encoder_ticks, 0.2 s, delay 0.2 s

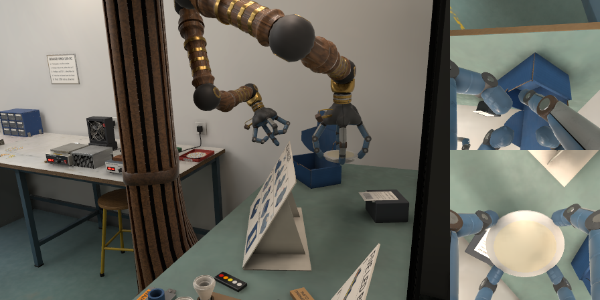R joints 64 70 -114 111 62 -76 -17, 559 -294 228, 0 0 -100, 31 95 0, 109, tips 0 -64 179, 64 0 179, 0 65 179, -64 1 179. L joints 93 -37 -41 120 10 -102 -140, 454 214 149, 35 -44 -82, 0 88 -47, 15, tips 0 1 179, 34 0 132, 0 -34 132, -34 0 132. Torso joints 615. Base. Camera 36 -1544 629, 9 96 -27, 99 -11 -5
2773,2849,754,3314,2759,1178,1856,109,0,-64,179,64,0,179,0,65,179,-64,1,179,3110,1628,1578,3413,2159,892,459,15,0,1,179,34,0,132,0,-34,132,-34,0,132,615,0,0,2048

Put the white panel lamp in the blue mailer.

2711,2816,762,3316,2732,1151,1971,95,0,-53,177,50,-1,176,-1,49,176,-49,1,176,3111,1630,1577,3411,2160,891,460,15,0,0,179,34,0,131,1,-34,131,-34,0,132,615,0,0,2048
